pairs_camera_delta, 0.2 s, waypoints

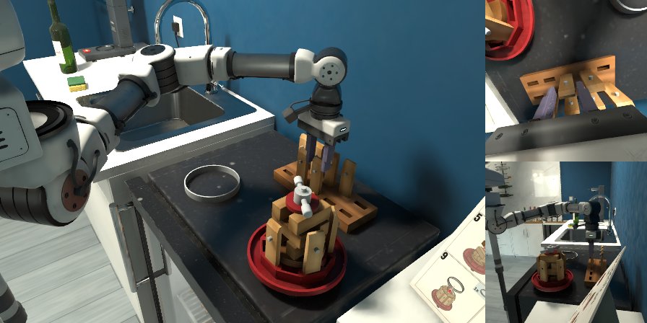R 175 -1 841, 0 84 54, -56 -44 70, 40. Base. Camera 568, 0 -84 -54

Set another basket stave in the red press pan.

position x=+0 y=+3 z=+2 | base forward=+0 left=+0 turn_left=+0.0
